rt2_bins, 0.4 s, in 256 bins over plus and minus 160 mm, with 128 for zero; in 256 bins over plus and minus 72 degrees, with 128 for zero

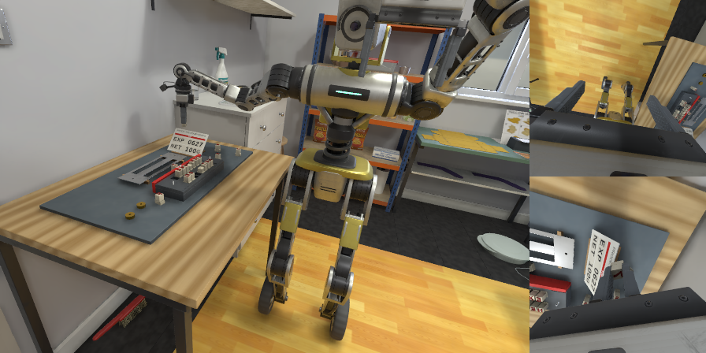R -67 -684 144, -1 -1 -100, -89 -47 1, 17. L 458 83 464, 0 0 -100, 0 -100 0, 110. Base. Camera 1000 20 491, -87 -24 -43, -31 95 9

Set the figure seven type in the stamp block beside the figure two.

0 208 171 129 128 128 160 224 128 128 128 128 128 128 0 128 128 128
